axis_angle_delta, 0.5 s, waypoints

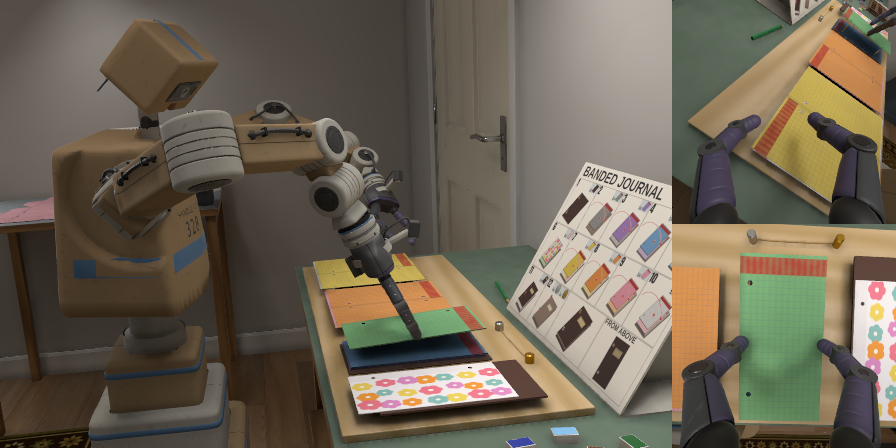R 461 -384 69, 42 0 -91, 1 -100 0, 81, tips 0 -50 146, 0 47 147. L 544 112 75, 22 -76 -62, -80 -50 34, 55, tips 0 36 146, 0 -35 146. Base. Camera 266 -1430 465, 9 97 -22, 99 -10 -6

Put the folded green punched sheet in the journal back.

right position: 0.0 -0.1 -0.5; rotation: -0.20 0.97 -0.15 2.7; gripper: 6.6; thumb: 0.0 0.5 0.0; index: 0.0 -0.9 0.0
left rotation: -0.99 -0.13 0.04 0.1; gripper: 5.4; thumb: 0.0 0.0 0.0; index: 0.0 0.0 0.0
base: 0.0 0.0 0.0
